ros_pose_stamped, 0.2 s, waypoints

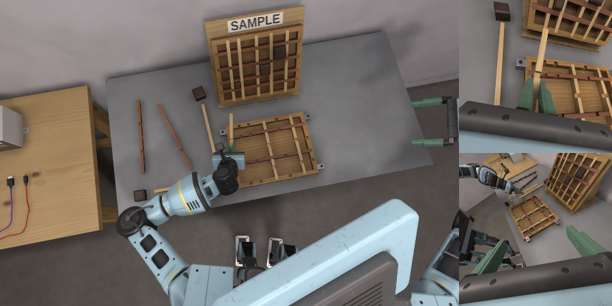R 532 -315 349, 5 82 -58, 100 -9 -3, 110. L 485 223 101, 72 -4 -70, 7 -99 12, 11. Base. Camera 231 212 1113, 22 2 -98, 7 -100 0
right_pose: {position: {x: 0.5316, y: -0.3146, z: 0.3493}, orientation: {x: -0.660, y: -0.594, z: -0.329, w: 0.321}}
right_gripper: {position: 0.1100}
left_pose: {position: {x: 0.4852, y: 0.2235, z: 0.1007}, orientation: {x: 0.919, y: 0.055, z: 0.387, w: 0.044}}
left_gripper: {position: 0.0109}
base: {forward: 0.0000, left: 0.0000, turn_left: 0.000}

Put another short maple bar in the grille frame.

right_pose: {position: {x: 0.5310, y: -0.3137, z: 0.3498}, orientation: {x: -0.660, y: -0.594, z: -0.330, w: 0.321}}
left_pose: {position: {x: 0.4800, y: 0.1986, z: 0.0950}, orientation: {x: 0.916, y: 0.094, z: 0.389, w: 0.032}}
left_gripper: {position: 0.0000}
base: {forward: 0.0001, left: 0.0000, turn_left: 0.000}
